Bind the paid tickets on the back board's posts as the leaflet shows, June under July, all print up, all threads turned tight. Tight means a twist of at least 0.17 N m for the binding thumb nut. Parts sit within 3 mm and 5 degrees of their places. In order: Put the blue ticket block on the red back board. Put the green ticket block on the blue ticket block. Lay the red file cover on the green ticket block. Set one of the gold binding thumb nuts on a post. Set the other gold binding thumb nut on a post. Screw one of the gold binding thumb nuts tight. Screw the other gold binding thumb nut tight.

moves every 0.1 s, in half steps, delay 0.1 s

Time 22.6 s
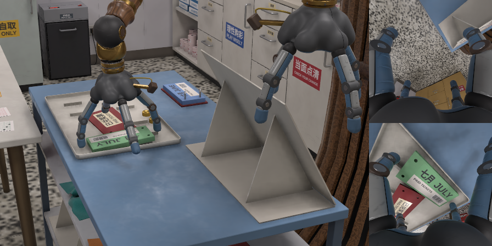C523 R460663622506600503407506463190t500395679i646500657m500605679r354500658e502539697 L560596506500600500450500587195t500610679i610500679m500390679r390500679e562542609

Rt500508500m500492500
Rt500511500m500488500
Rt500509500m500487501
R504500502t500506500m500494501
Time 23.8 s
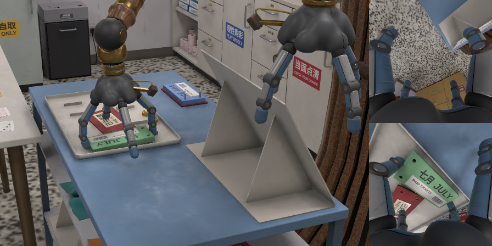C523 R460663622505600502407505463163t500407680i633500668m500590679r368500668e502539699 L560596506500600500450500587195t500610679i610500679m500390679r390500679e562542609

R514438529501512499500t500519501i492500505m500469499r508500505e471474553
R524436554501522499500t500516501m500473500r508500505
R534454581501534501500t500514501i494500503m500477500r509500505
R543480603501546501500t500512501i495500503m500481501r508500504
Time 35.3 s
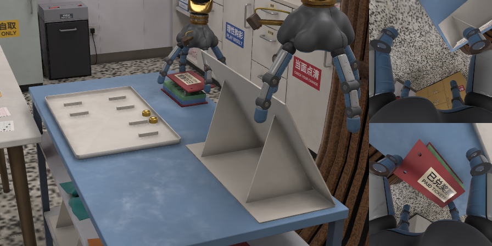C523 R511654718493600497460500592173t500402679i616500677m500595680r384500677e551537806 L560596507500600500450500587195t500610679i610500679m500390679r390500679e562542609

R493500504500502503500e490492501
R486502508497502506500e484484504
R483502508496500507500e483482505
R487502507497500506500e484486504
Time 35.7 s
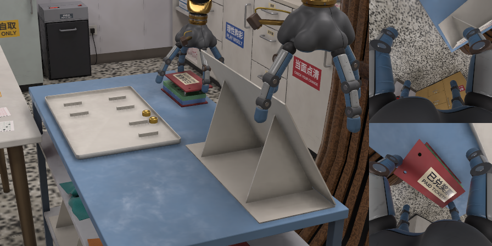C523 R509655719491600496461500592173t500402679i616500677m500595680r384500677e549535807 L560596507500600500450500587195t500610679i610500679m500390679r390500679e562542609

R493502504498500504500e489492500
R497502500498500504500e496498498
R500504500
R503506500
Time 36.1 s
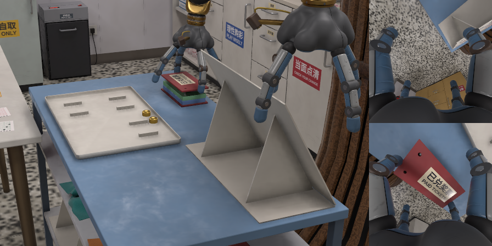C523 R507656720488599495461500592173t500402679i616500677m500595680r384500677e548534807 L560596507500600500450500587195t500610679i610500679m500390679r390500679e562542609

R503508500
R501508499
R501504499
hold
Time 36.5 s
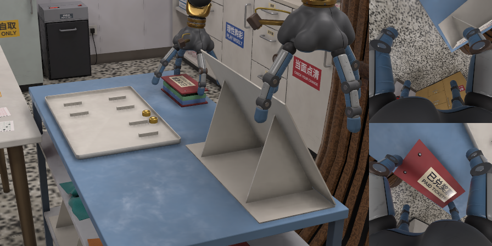C523 R507658720488599495461500592173t500402679i616500677m500595680r384500677e548535807 L560596507500600500450500587195t500610679i610500679m500390679r390500679e562542609

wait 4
R504498499
hold
hold
R503504500
R503512500t500518502m500474502
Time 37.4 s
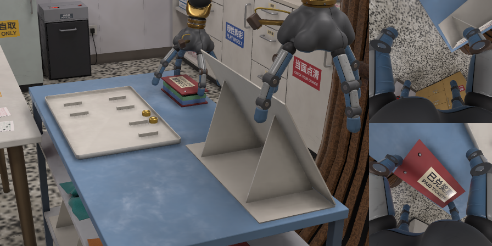C523 R507658720488599495461500592173t500402679i616500677m500595680r384500677e548535806 L560596507500600500450500587195t500610679i610500679m500390679r390500679e562542609

Rt500506501m500491501
Rt500499500m500501500
R504498499t500499500m500501500
Rt500498500m500501500
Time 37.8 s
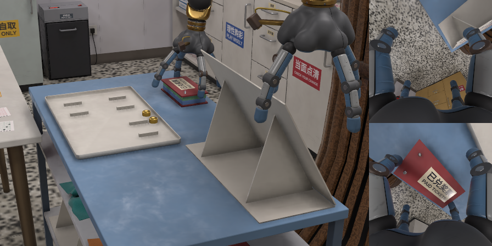C523 R507660720488599495461500592177t500400679i616500677m500597679r384500677e548536806 L560596507500600500450500587195t500610679i610500679m500390679r390500679e562542609

Rm500502501
Rt500494501i506500497m500507501r495500497
Rt500494500i516500491m500508500r484500491
Ri520500488r480500488
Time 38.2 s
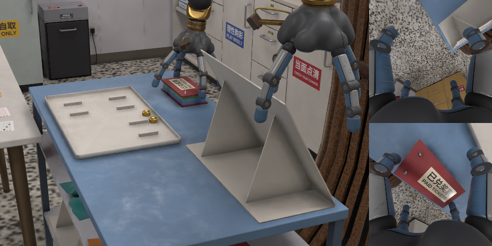C523 R507660720488599495461500592191t500394680i622500674m500605680r378500674e548536806 L560596507500600500450500587195t500610679i610500679m500390679r390500679e562542609

Ri520500487r481500488
R503494500i514500490m500501499r486500490
R503472500i509500493r491500493
R499452493t500501500i505500496m500499500r494500495e484480507
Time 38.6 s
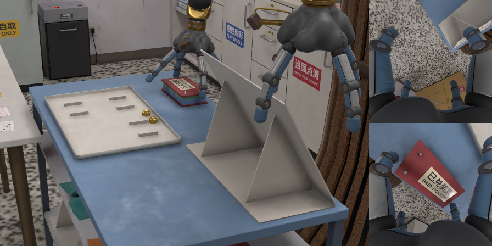C523 R507657720488599495461500592194t500393679i643500660m500606679r357500660e549535807 L560596507500600500450500587195t500610679i610500679m500390679r390500679e562542609

R477454461503500497500t500506500m500493500e455494482
R452470427503500494500t500511500i501500499m500488500e430520445
R440494403503500492500t500510500m500489500e418538418
R436512395504500493500t500508499m500489499e419542401
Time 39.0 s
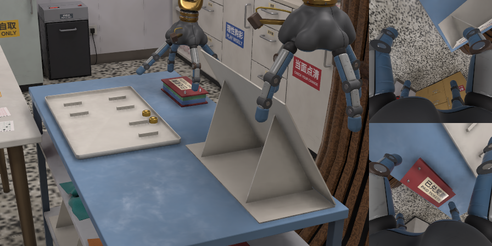C523 R498651706492600496461500592172t500404679i644500659m500595679r354500658e536537798 L560596507500600500450500587195t500610679i610500679m500390679r390500679e562542609

R436516393504498493500t500505500m500489500e423542391
R436516395503498494500t500505500m500489500e429534388
R440516400503498494500t500506500m500488500e437528388
R445514408502500496500t500508500m500488500e447520393
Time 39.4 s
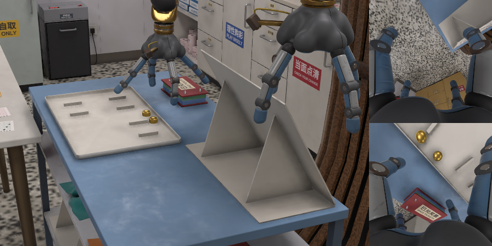C523 R483656683498600500460500592150t500411679i643500660m500581679r354500658e520545773 L560596507500600500450500587195t500610679i610500679m500390679r390500679e562542609

R459510431500500497500t500509500m500488500
R474504458t500508500m500488500
R489500483t500508500m500488500
R499498496t500508500m500488500
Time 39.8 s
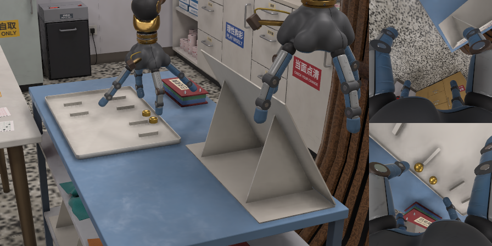C523 R476657673501600500460500592125t500422679i643500660m500566679r354500658e514547761 L560596507500600500450500587195t500610679i610500679m500390679r390500679e562542610

Rt500508500m500488500
Rt500509500m500488500
R501498501500500500500t500511500m500488500
Rt500512500m500488500
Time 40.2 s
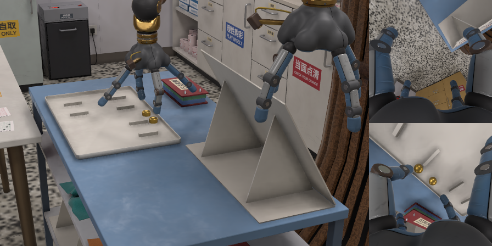C523 R476657673500600500460500592098t500434679i643500660m500552679r354500658e515547762 L560596507500600500450500587195t500610679i610500679m500390679r390500679e562542609

Rt500512500m500488500
Rt500513500m500488500
Rt500513500m500487500
R503498500t500513500m500488500
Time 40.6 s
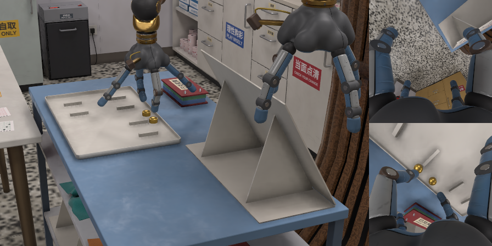C523 R476657673500600500460500592066t500451679i643500660m500537679r354500658e515547762 L560596507500600500450500587195t500610679i610500679m500390679r390500679e562542609

Rt500513500m500494500
R503500500t500513500m500496500
R499512501t500507499m500498499
R494526506t500504497i502500498m500490496r502500502
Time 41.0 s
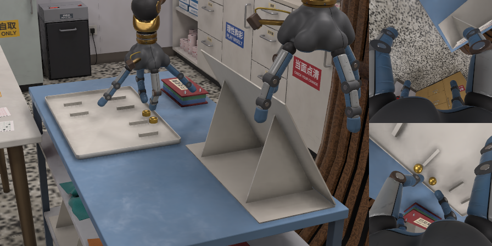C523 R476659673500600500460500592044t500466679i643500660m500530679r354500658e515547761 L560596507500600500450500587195t500610679i610500679m500390679r390500679e562542609

R496534504t500503500i503500497m500499500r499500500
R499534501t500502500i503500497m500497499r501500500e498510477
R503526500t500509497i500500499m500489495r503500503
R504514499t500501501i504500497m500500501r499500499
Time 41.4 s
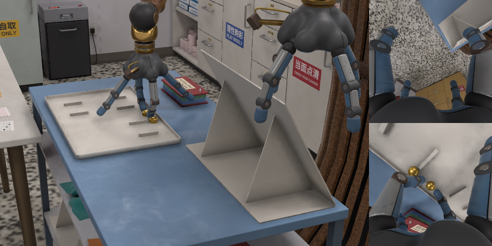C523 R475666673501600500460501592032t500471677i641500662m500523676r358500661e515549758 L560596507500600500450500587195t500610679i610500679m500390679r390500679e562542609

R503508503501500501500t500504502m500500502
Rt500506503m500502503r496500496
Rt500507502m500500502
R500510506t500503501m500498501
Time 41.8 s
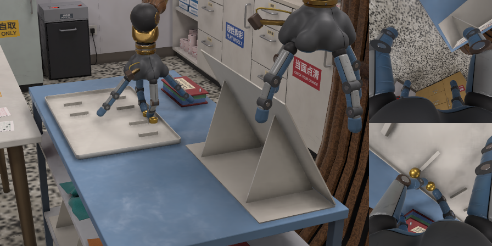C523 R475665673500600499460501591022t500480678i644500659m500521678r357500661e516549758 L561596507500600500450500587195t500610679i610500679m500390679r390500679e562542609

Rt500499500m500500501
R500512506t500506496i499500500m500490495r498500498
Rt500513493i496500503m500481489r502500501
R503506503t500517490i493500506m500476485r505500504
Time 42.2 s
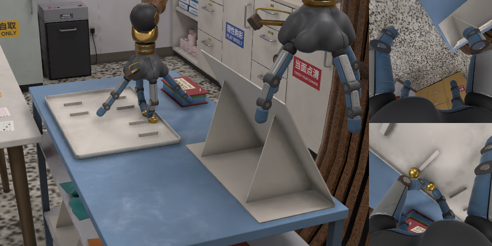C523 R475666673500600499460501592019t500481677i640500663m500519677r361500663e516549758 L560596507500600500450500587195t500610679i610500679m500390679r390500679e562542609

R503484503t500516491i494500505m501477486r506500505
R506458506i495500504r505500503
R524432519501496501500i495500503r503500502e494472539
R550426535501490501500i496500503r504500502e500466561
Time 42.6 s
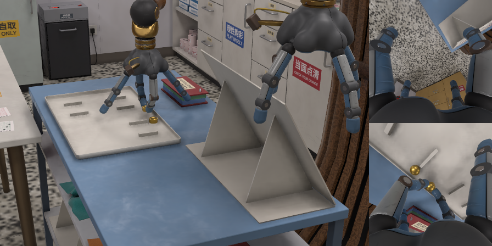C523 R477658675500600500459500591018t500481677i631500670m500519677r369500669e515546764 L560596507500600500450500587195t500610679i610500679m500390679r390500679e562542609

R577452554500486500500r506500504e518474571
R596486568500484497500e532482574
R602502574501482499500i501500499r506500503e538484572
R600506573501482499500r502500501e537480567
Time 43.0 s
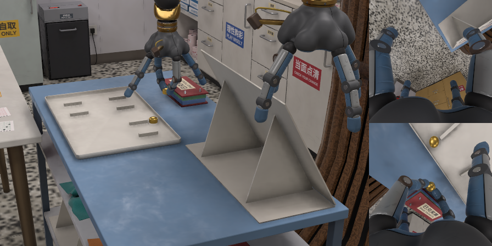C523 R495652689499600500448500585018t500481677i629500671m500519677r375500673e523541782 L560596507500600500450500587195t500610679i610500679m500390679r390500679e562542609

R598504570501482499500m500477486r502500501e534476562
R589504564500484497500r503500501e531476553
R567502547502488496500
R543500528
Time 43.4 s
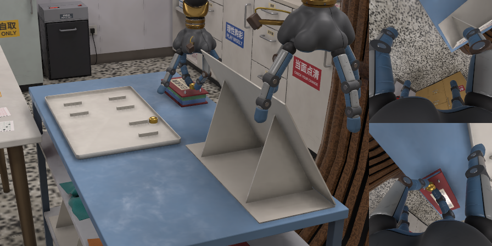C523 R514653702499600500438500579018t500481677i625500674m499519677r380500675e530536794 L560596507500600500450500587195t500610679i610500679m500390679r390500679e562542609

R521500513501498499500r504500502
hold
hold
R503498500
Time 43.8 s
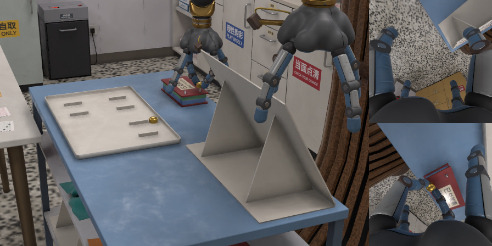C523 R516653704500600500437500578018t500481677i624500674m499519677r383500677e531536795 L560596507500600500450500587195t500610679i610500679m500390679r390500679e562542609

hold
R504504502
R503510503
R501510501
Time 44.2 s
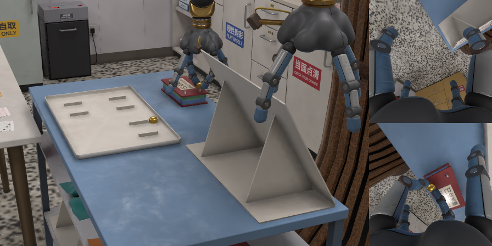C523 R516655704500600500438500578018t500481677i624500674m499519677r383500677e532536795 L560596507500600500450500587195t500610679i610500679m500390679r390500679e562542609

R501508499
R501508499
R503510500
R503510500
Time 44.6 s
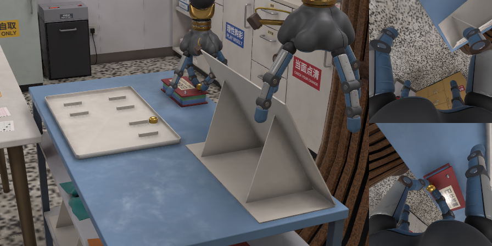C523 R516656704500600500438500578018t500481677i624500674m499519677r383500677e532537795 L560596507500600500450500587195t500610679i610500679m500390679r390500679e562542609

hold
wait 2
R503498500
hold
hold
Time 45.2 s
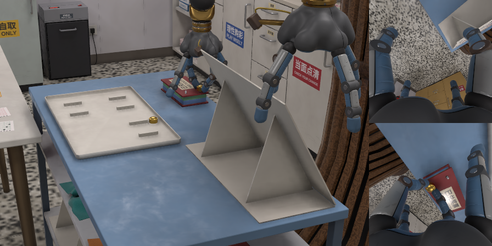C523 R516656704500600500438500578018t500481677i624500674m500519677r384500677e532537795 L560596507500600500450500587195t500610679i610500679m500390679r390500679e562542609

hold
Rm502477486r501500500
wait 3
Rt499514492i506500496m501478487
Rt500507496i502500499m501489494
Rt500499500i500500501m500499500
Rm500501500
Rt500499500m500502500
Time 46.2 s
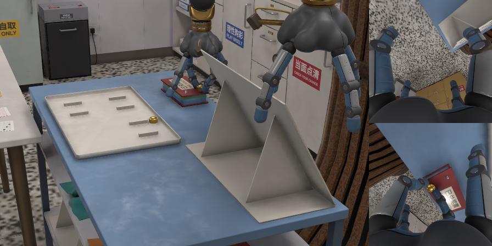C523 R516656704500600500438500578021t500479677i622500675m500520677r384500677e532537795 L560596507500600500450500587195t500610679i610500679m500390679r390500679e562542609

Rt500499500m500502500
Rt500498500i507500496m500502500r496500498
Rt500498500m500502500
Rt500498500i509500495r494500497
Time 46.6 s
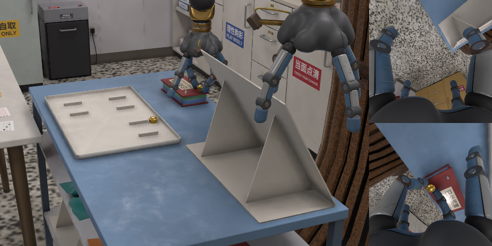C523 R516657704500600500438500578026t500477678i625500674m500522677r382500676e532537795 L560596507500600500450500587195t500610679i610500679m500390679r390500679e562542609

R501484499t500498501i509500494m500503501r485500492
R499462496t500498501i514500490r480500488
R479462470500504500500t500496501i510500492m500505501r482500488
R453484434500510500500r488500491e464526446
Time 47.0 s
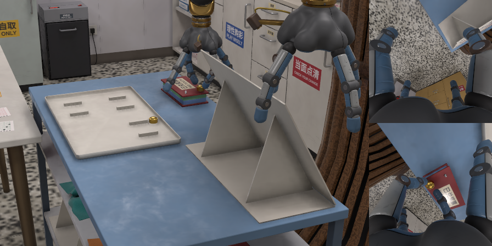C523 R514651702500600500438500579032t500474678i636500666m500526678r362500664e531536795 L560596507500600500450500587195t500610679i610500679m500390679r390500679e562542609

R437502408501514499500t500497500i505500496r493500494e456544417
R430512401500516500500i507500494r496500496e461548404
R430516401500516503500i507500495r498500498e467544402
R431516402500516503500i505500496r495500496e467540399
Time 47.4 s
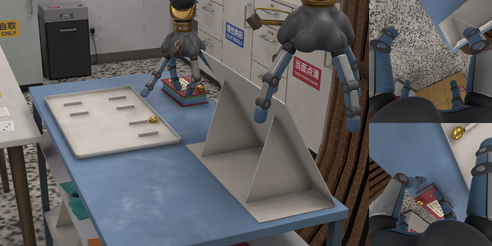C523 R498653681501600501448500586037t500472678i638500665m500528678r358500661e522546775 L560596506500600500450500587195t500610679i610500679m500390679r390500679e562542609

R434516408499516501500i505500496r495500496e470534399
R438516412499514501500i506500495r497500498e472524402
R449512430498512504500e478516419
R468508453498508504500
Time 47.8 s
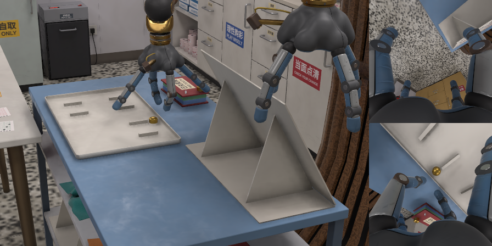C523 R485657663502600501458500591037t500471678i644500660m500528678r355500658e516551755 L560596507500600500450500587195t500610679i610500679m500390679r390500679e562542610

R482502476498504504500
Ri502500498
hold
hold
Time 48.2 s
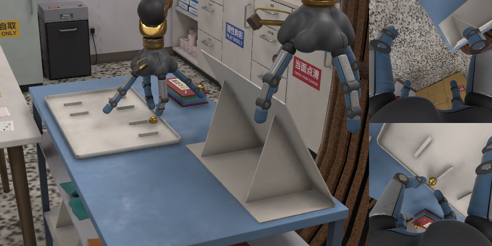C523 R482657659501600500460500591037t500471678i644500659m500528678r354500658e515552752 L560596507500600500450500587195t500610679i610500679m500390679r390500679e562542609

R501502501
R497512503i503500497
R493526504
R496534504
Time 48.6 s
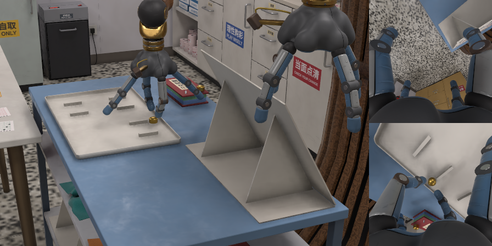C523 R481661660500600500459500591037t500471678i644500660m500528678r354500657e516553751 L560596507500600500450500587195t500610679i610500679m500390679r390500679e562542609

R500534503e503508483
R501526501e499504484
R503514500t500502500i502500498m500498500
R503512503t500507501m500493501
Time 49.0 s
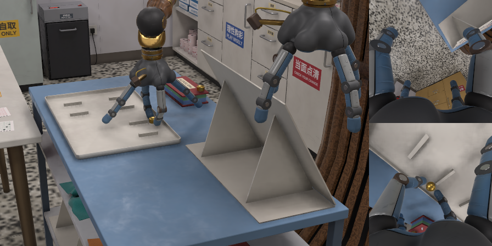C523 R481665660500600500459500591036t500472678i643500660m500528678r354500657e516554749 L561596507500600500450500587195t500610679i610500679m500390679r390500679e562542609

Rt500502500m500498499
Rt500508496i500500499m500487494r505500504
Rt500515492i496500503m500478488r508500506
R501508504501500501500t500516492i494500505m500476487r508500506
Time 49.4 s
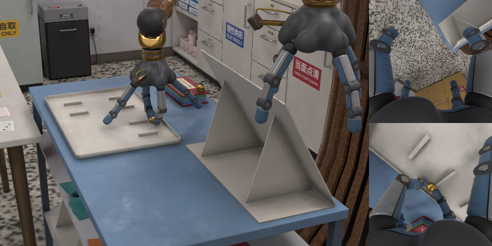C523 R481666660500600499459501591019t500480675i638500664m500519675r359500661e517554749 L560596506500600500450500587195t500610679i610500679m500390679r390500679e562542609

R501502504t500513494i494500504m500479489r508500506
R501486504i496500503r508500506
R503462506i496500503m500480488r508500505
R512434519501496501500t500515492i494500504m500480488r508500505e488476534
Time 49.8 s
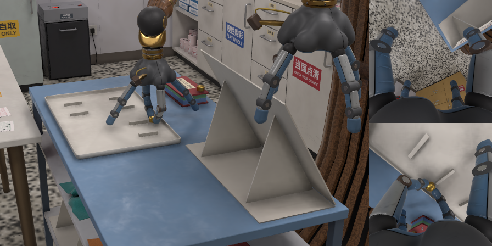C523 R481662661500600500459500591018t500480676i632500669m500518676r368500668e517553751 L560596507500600500450500587195t500610679i610500679m500390679r390500679e562542609

R523422539500492500500i497500502r508500505e490468556
R540448567500488500500r507500504e507472574
R555484589501484499500i499500500r508500504e522478581
R562502599501482499500r508500504e528476584
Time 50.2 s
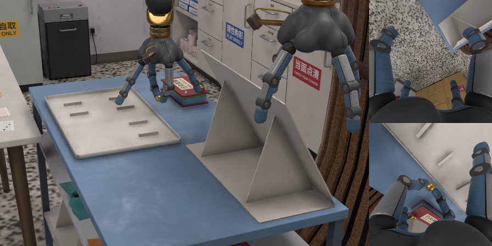C523 R489652674499600499451500587018t500480677i628500672m500518676r378500673e519547769 L560596507500600500450500587195t500610679i610500679m500390679r390500679e562542609

R560504597501480499500i498500501e528470581
R556504593501482499500i495500503r504500502e527468574
R552504583503484497500e524470563
R538502560502488496500e516476543
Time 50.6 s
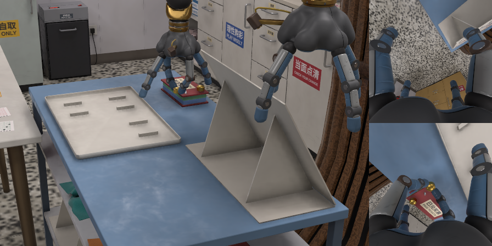C523 R501653694499600500440500580018t500480677i623500674m500518676r384500676e526540786 L560596507500600500450500587195t500610679i610500679m500390679r390500679e562542609

R523500536500492497500e507484524
R512500519e500492508
hold
hold
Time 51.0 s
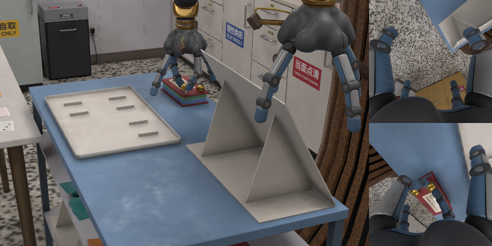C523 R504653699500600499437500578018t500480677i622500675m500518676r384500676e528538790 L560596507500600500450500587195t500610679i610500679m500390679r390500679e562542609

hold
R507504502
R510510504
R507510504
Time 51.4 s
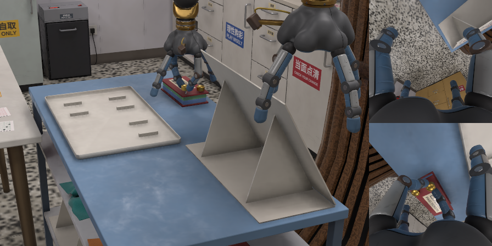C523 R505655699500600500437500578018t500480677i622500675m500518676r384500676e528539790 L560596507500600500450500587195t500610679i610500679m500390679r390500679e562542609

R504508502
R501508499
R501508499501500501500
hold
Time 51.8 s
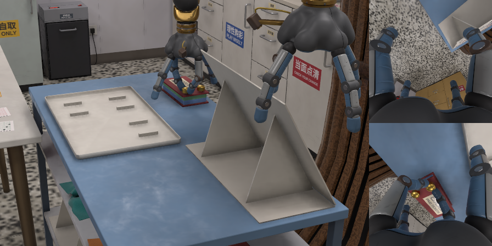C523 R505656699500600500437500578018t500481676i622500675m500518676r384500676e529539790 L560596507500600500450500587195t500610679i610500679m500390679r390500679e562542609

hold
R503498500
hold
Rm498480488
hold
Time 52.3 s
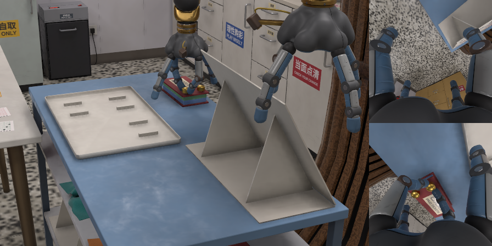C523 R505656699500600500437500578018t500481676i622500675m500518676r384500676e529539790 L560596507500600500450500587195t500610679i610500679m500390679r390500679e562542609

R503498500
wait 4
Rt500507496m499490495
Rt500499500m500500501
Rm500501500
Rt500499500m500501500
Rt500499500m500501499
hold
hold
hold
R503486500
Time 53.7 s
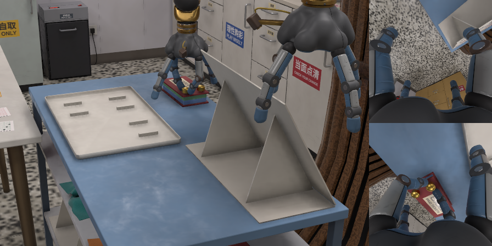C523 R505656699500600500437500578023t500478677i622500675m501521676r384500676e529539790 L560596507500600500450500587195t500610679i610500679m500390679r390500679e562542609

R503470500
R500460500i502500499m500501500r498500499
R501462499t500498501i512500492m500503501r486500493
R503472500t500497501i517500488m500504502r479500489
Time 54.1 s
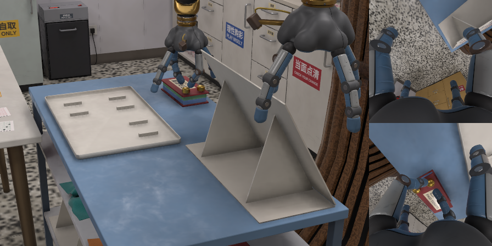C523 R504649700500600500437500578025t500478677i626500673m501522677r380500675e528537792 L560596507500600500450500587195t500610679i610500679m500390679r390500679e562542609

Rt500496501i517500488m500504502r483500490
Rt500497501i512500491r487500490
Ri507500494r491500492
Rm499501501r494500495
